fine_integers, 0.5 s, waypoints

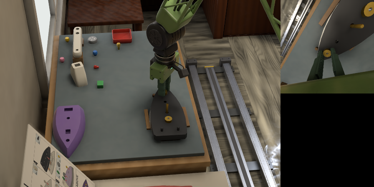R 718 5 51, 0 0 -100, -22 98 0, 21. Base. Camera -36 906 1054, 53 -55 -65, -72 -69 0
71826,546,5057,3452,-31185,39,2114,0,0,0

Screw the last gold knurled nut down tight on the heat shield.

71822,534,5062,3650,-31163,41,3614,-1,2,0
